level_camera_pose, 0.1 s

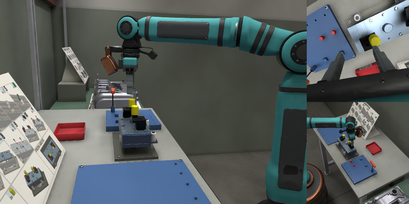R -81 170 918, 0 100 1, 0 1 -100, 63. Camera 1241, 1 23 97, 100 -3 0
R480543479500600501500501400063

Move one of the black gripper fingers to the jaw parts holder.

R477543472500600500515500401063
